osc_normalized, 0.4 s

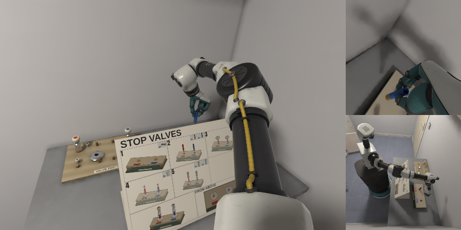R 380 -741 1029, 0 0 -100, -38 -92 0, 8, tips 15 33 124, 24 56 125, 7 57 125, -10 42 56, -22 42 51. Base. Head -55 26. Camera 87 -84 1406, 48 -73 -49, -81 -58 7

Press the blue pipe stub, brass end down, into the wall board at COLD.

[0.003, 0.007, 0.003, 0.000, 0.000, 0.000, 1.00, 0.000, 0.000, 0.000, 0.000, 0.000, 0.000, 0.000, 0.000, 0.000, 0.000, 0.000, 0.000, 0.000, 0.000, 0.000, -0.065, -0.083, -0.003, 0.000, 0.000]
